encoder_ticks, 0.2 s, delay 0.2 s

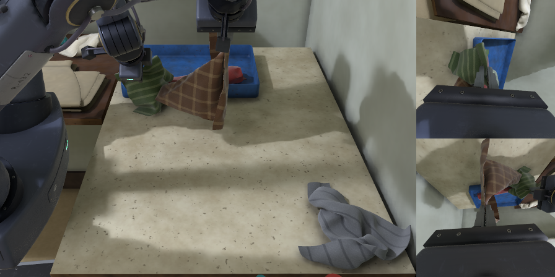R joints -10 47 30 76 -11 48 -49, 529 125 249, 8 62 -78, -99 12 0, 2. L joints -28 34 -11 131 -68 66 69, 335 275 119, 8 72 -69, 8 68 73, 6. Torso joints 489. Base. Camera 398 -712 611, 9 80 -59, 99 -11 0
1932,2586,2389,2908,1926,2598,1494,2,1729,2431,1928,3541,1278,2798,2837,6,489,0,0,2048

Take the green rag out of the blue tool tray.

1954,2577,2376,2949,1915,2586,1481,3,1708,2500,1958,3540,1301,2760,2911,6,489,0,0,2048
